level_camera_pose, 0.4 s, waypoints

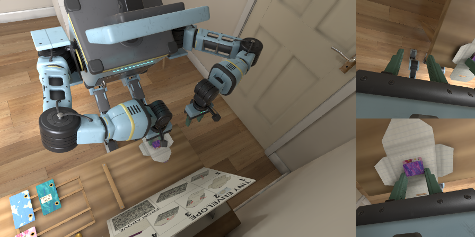R 40 823 421, 0 100 -1, -86 0 -51, 38. L 202 778 509, -1 100 0, -86 -1 -51, 50. Base. Camera 839, 14 83 55, 99 -17 0
R510706355500600499414500449038 L551694377499600500414499449050 B500500500

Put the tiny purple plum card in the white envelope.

R510706355500600500414500449051 L544700371499600500413499450050
